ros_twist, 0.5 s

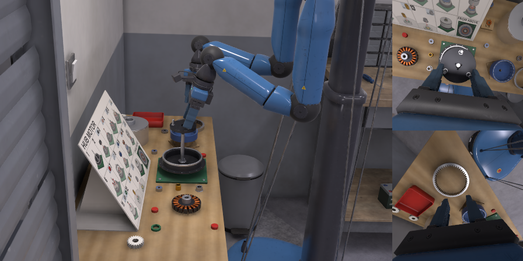R 392 -267 122, 10 18 -98, -87 50 0, 40. L 414 99 192, 31 0 -95, 0 -100 0, 65. Base. Camera 434 1633 838, -3 -91 -41, -100 2 3

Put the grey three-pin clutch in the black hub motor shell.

right_twist: {linear: {x: 0.000, y: 0.000, z: 0.000}, angular: {x: 0.00, y: 0.00, z: 0.00}}
right_gripper: {position: 0.040}
left_twist: {linear: {x: 0.001, y: 0.000, z: -0.028}, angular: {x: -0.01, y: 0.00, z: -0.01}}
left_gripper: {position: 0.055}
cmd_vel: {linear: {x: 0.000, y: 0.000}, angular: {z: 0.000}}
